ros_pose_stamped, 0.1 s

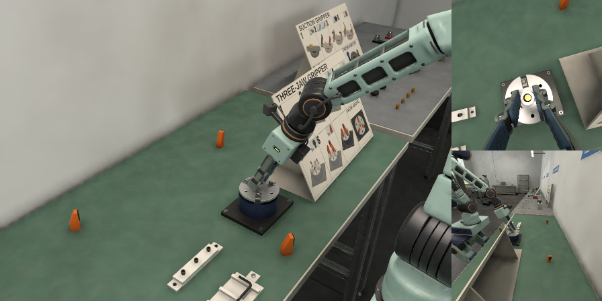R 448 -107 947, 44 1 -90, 1 -100 0, 27. Base. Camera -5 614 1573, 51 -67 -54, -79 -61 0
pose: {position: {x: 0.4481, y: -0.1067, z: 0.9468}, orientation: {x: -0.974, y: -0.003, z: -0.224, w: 0.003}}
gripper: {position: 0.0271}
base: {forward: 0.0000, left: 0.0000, turn_left: 0.000}

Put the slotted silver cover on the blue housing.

pose: {position: {x: 0.4483, y: -0.1066, z: 0.9414}, orientation: {x: -0.974, y: -0.003, z: -0.225, w: 0.002}}
gripper: {position: 0.0006}
base: {forward: 0.0001, left: -0.0001, turn_left: 0.000}
